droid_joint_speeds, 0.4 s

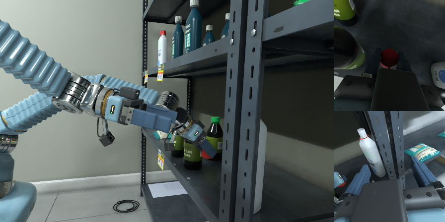R joints 2 10 26 126 -120 63 121, 575 -221 239, 89 -40 -22, -41 -91 0, 94. L joints -28 60 -7 54 -52 42 58, 780 -12 96, 72 8 -69, 12 -99 1, 38. Torso joints 232. Camera 451 -643 307, 27 96 -11, 96 -27 2

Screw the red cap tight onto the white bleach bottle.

[-0.21, 0.86, -0.13, -0.35, -0.42, 0.84, 0.33, 0.00, -0.11, -0.60, 0.12, 0.46, 0.18, 0.29, -0.13, 1.00, 0.000]
